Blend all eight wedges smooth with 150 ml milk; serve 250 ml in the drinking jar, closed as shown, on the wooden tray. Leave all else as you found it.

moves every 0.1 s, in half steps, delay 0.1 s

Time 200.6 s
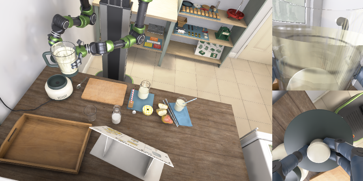C551 R389713481500600500563500578022t500479644i512518645m488520645e426687572 L416682432440503420420501560105t500560645i512437646m488439646e525690529

L374584508499564504500
L404586508499552504500
L433580507499538504500
L464570506
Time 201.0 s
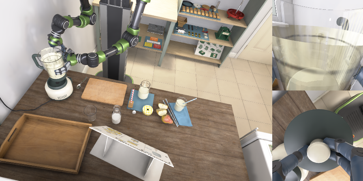C551 R389713481500600500563500578022t500479644i512518645m488520645e426687572 L396695433418501443443501582105t500560645i512437646m488439646e512688515

L485556505
L497536503
L501518502
hold
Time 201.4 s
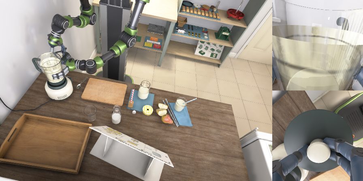C551 R389713481500600500563500578022t500479644i512518645m488520645e426687572 L393705434415500448448500585105t500560645i512437646m488439646e507686510

hold
hold
hold
Li500537500m500537499
